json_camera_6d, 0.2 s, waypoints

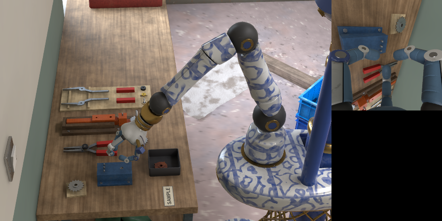R -171 148 1830, -62 68 39, -76 -64 -10, 28, tips 0 -23 133, 19 11 132, -19 10 132. Base. Camera 1375, 1 -78 -62
{"arm": {"position": [-0.171, 0.148, 1.830], "rotation": [-0.181, 0.362, -0.914, -0.763, -0.639, -0.102], "gripper": 0.028, "thumb": [0.000, -0.023, 0.133], "index": [0.019, 0.011, 0.132], "middle": [-0.019, 0.010, 0.132]}, "base": [0.000, 0.000, 0.000]}

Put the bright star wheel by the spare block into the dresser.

{"arm": {"position": [-0.259, 0.187, 1.819], "rotation": [0.065, 0.580, -0.812, -0.927, -0.265, -0.264], "gripper": 0.028, "thumb": [0.000, -0.022, 0.133], "index": [0.019, 0.010, 0.132], "middle": [-0.019, 0.010, 0.132]}, "base": [0.000, 0.000, 0.000]}
